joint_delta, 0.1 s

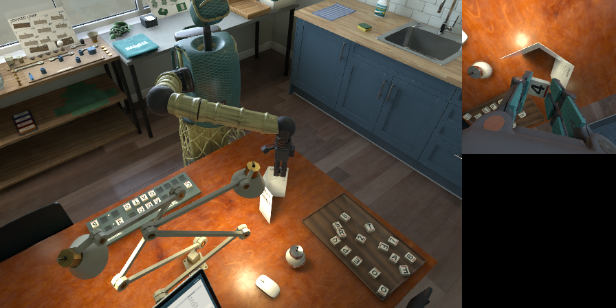R joints 118 18 67 86 -63 -79 3, 790 49 280, 1 0 -100, -85 53 -1, 35. Torso joints 573. Base. Camera 1582 -463 1301, -66 24 -71, 37 93 -3

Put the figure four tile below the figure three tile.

R519559508570496485446486 T499 B500500500
